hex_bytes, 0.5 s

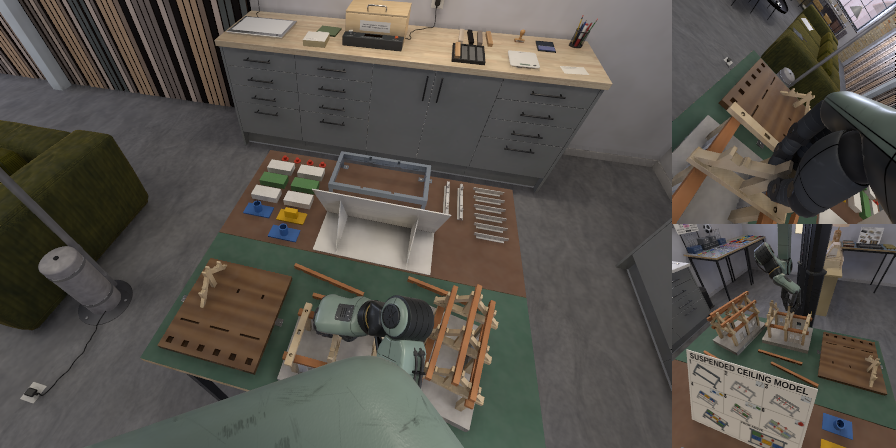R 0 750 305, 1 97 22, -96 -5 29, 7, tips 19 42 149, 30 67 150, 8 69 150, -13 52 67. Base. Head 72 50. Camera 948, 0 76 65, 100 0 0

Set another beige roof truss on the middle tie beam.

800800800800800800D6E7F676A80E80887D81080288080F8007FF80E800800800800800
